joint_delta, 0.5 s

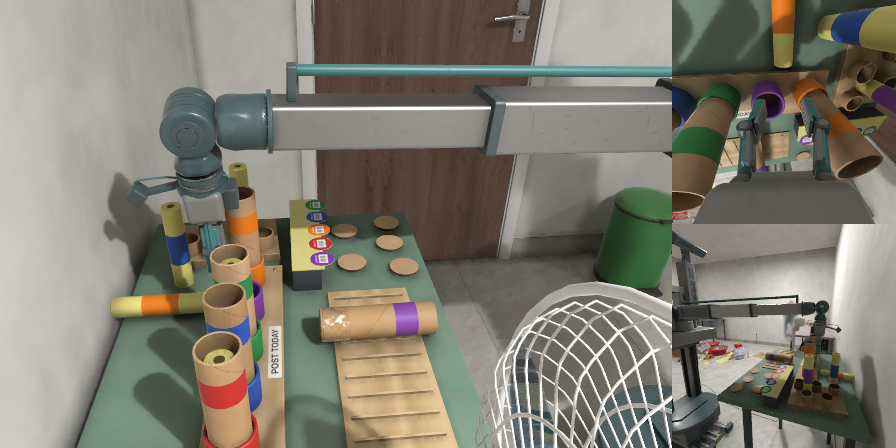R joints -3 93 270 270 -10 -94 0, 1043 8 131, -2 -17 -98, 4 -98 17, 46. Torso joints 579. Base. Camera 923 722 599, -8 -85 -51, -100 9 0

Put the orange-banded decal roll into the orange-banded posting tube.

R508467505505510547525500 B500500500
